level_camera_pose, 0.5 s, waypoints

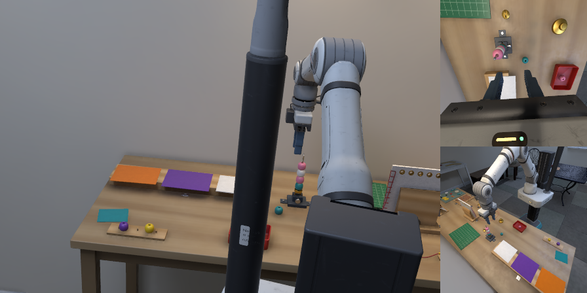R 270 579 1376, 0 100 1, -6 1 -100, 39. Camera 1588, 3 40 92, 100 -7 0
R567645594500600501494501400039

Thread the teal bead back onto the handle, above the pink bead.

R559667585499600501495501400039
